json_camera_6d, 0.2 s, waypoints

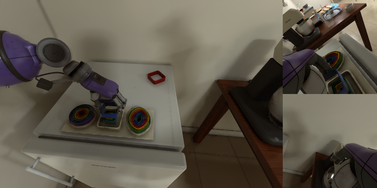R 340 -129 95, 0 71 70, 44 -63 64, 96, tips 15 -12 123, 21 106 124, 4 106 125, -13 107 122. L -112 50 419, 0 70 71, -100 -7 7, 52, tips 15 -13 124, 24 -80 125, 6 -80 125, -10 -43 56. Base. Head 26 45. Camera 401, 0 -71 -70
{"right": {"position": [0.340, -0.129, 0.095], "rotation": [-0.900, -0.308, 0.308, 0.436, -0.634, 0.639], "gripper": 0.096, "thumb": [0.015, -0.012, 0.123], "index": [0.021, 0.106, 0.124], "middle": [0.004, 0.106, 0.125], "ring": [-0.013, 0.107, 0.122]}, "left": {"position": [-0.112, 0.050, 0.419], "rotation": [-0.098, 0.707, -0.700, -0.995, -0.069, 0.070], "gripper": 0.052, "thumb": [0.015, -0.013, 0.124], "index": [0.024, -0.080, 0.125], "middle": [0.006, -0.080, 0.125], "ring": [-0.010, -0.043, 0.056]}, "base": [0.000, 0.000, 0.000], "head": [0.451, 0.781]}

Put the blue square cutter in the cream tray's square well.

{"right": {"position": [0.340, -0.129, 0.096], "rotation": [-0.900, -0.307, 0.309, 0.435, -0.634, 0.639], "gripper": 0.096, "thumb": [0.015, -0.012, 0.123], "index": [0.021, 0.106, 0.124], "middle": [0.004, 0.106, 0.125], "ring": [-0.013, 0.107, 0.122]}, "left": {"position": [-0.116, 0.056, 0.416], "rotation": [-0.100, 0.703, -0.704, -0.995, -0.069, 0.072], "gripper": 0.038, "thumb": [0.016, -0.021, 0.123], "index": [0.023, -0.075, 0.124], "middle": [0.006, -0.075, 0.124], "ring": [-0.010, -0.042, 0.056]}, "base": [0.000, 0.000, 0.000], "head": [0.453, 0.781]}
